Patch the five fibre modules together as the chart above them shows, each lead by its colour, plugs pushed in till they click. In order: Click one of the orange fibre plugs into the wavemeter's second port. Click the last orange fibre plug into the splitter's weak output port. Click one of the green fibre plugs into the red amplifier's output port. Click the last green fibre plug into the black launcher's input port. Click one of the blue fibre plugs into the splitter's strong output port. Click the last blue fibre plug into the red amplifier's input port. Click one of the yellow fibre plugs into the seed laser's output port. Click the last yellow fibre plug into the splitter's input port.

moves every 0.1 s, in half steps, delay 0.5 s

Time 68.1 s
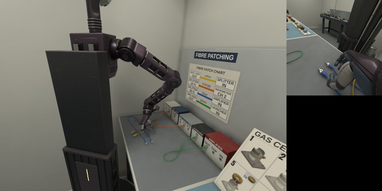C520 R505633433532587464425500434013t514521590i514557591m505536562r492534556l482533550e540544441

R510510488500502500500t500502500i500499500
R522520475500504500500t500505499i500496499m500500499r500500498l500501499
R520524476t500502500i500499500m500501500r499500500l500501500
R513524483502502502500t501504499i501496499m500500499r500500499l500500499
R505522493t500498501i500501501m500500501r500500501l500500501
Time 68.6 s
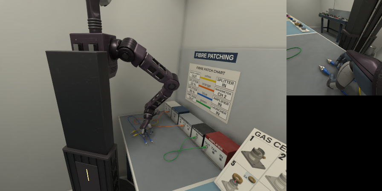C520 R507638432532588463424500435013t514521590i514557591m505536562r492534556l482533550e538548441

R501522496
Rl500500501
Rt500499500
R500504500t499504500i500496500
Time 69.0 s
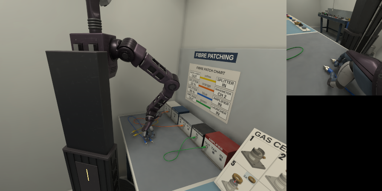C520 R510642428531588463423500436009t514524590i515555591m505537562r492534555l482533549e538549439

Ri500496501
Ri500496501
Rt499503501i500496501
Ri500496501
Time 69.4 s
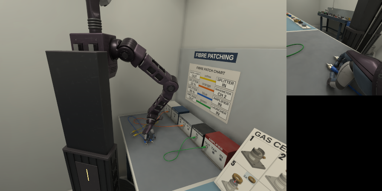C520 R511646427530588463423500437010t515523590i515555591m505536562r492534555l482533550e536551438

Rt499497501i500496501
Rt499498500i500499500
Rt500502499i501497499m500500499r500500499l500500499
Rt500506498i501494497m500500497r500500497l500500498
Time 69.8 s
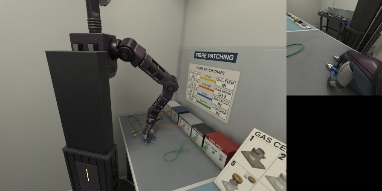C520 R511646427530588463423500437006t515526590i515552591m505536562r492534556l482533550e536551438

Rt500508497i501493496l501500498
R500502500i501493497m500500497l501500498
Rm500500497r500500498l501500498
Rt500507498r500500498
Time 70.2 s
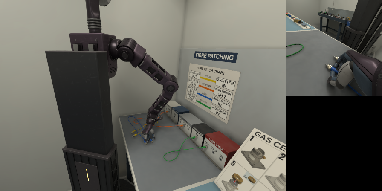C520 R510646427530588463423500437004t515526590i515549591m505536562r492534556l482533550e536551438

Rm500500497r500500498l500500498
hold
R500498500m500500498r500500498l500500498
R500478500m500500498r500500498
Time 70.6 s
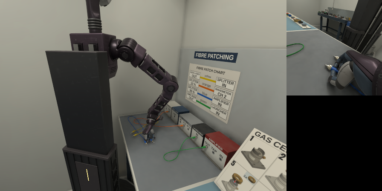C520 R511646427530588464423500437001t515528589i516547590m505537559r492534553l482533548e536551438

R500454500
R507440503502492498500t501504498i501495497m500501498r500501498l500501499
R517442505503484495500t501503499i501496498
R530454508505476495500i501497498l500501499
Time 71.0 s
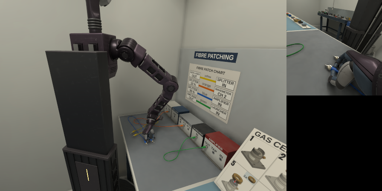C520 R511646427530588464423500437001t515528589i516547591m505537556r492534550l482533546e536551438

R538472509507468493500t500503499i500497499r499501500
R543482510507464493500m500500501
R545484512507464493500t501503499
R545486512509464492500l500500501
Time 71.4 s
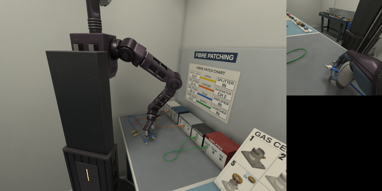C520 R512637427532588466425502434002t515528590i516547591m505537553r492534548l482534544e540545437

R545490510509464494500m500500501r500500501
R543494510509464496500e507482497
R545496512509464496500e507482497
R545498512511464496500
